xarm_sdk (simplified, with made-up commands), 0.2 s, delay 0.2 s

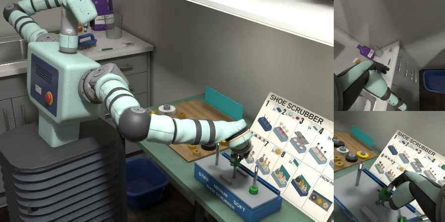R 326 -592 140, 0 30 -96, 100 -1 -1, 12, tips 13 22 104, 14 55 105, 5 38 53. L 380 450 343, 0 0 -100, -76 -64 0, 81, tips 13 10 103, 18 -89 104, 3 -90 105. Base. Camera -543 -1285 862, 57 69 -45, 78 -63 2
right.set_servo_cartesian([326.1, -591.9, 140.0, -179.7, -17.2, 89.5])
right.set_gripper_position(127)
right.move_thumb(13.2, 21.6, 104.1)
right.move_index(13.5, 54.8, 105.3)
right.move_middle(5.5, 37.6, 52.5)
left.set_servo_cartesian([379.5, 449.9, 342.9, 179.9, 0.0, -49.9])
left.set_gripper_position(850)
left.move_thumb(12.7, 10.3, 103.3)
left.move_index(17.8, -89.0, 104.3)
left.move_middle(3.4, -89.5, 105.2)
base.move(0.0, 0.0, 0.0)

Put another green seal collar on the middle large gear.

right.set_servo_cartesian([325.8, -592.4, 91.5, -180.1, -17.1, 89.6])
right.set_gripper_position(0)
right.move_thumb(14.2, 36.2, 100.2)
right.move_index(15.2, 40.7, 101.0)
right.move_middle(5.5, 37.1, 53.2)
left.set_servo_cartesian([379.9, 449.6, 343.0, 180.0, 0.1, -49.8])
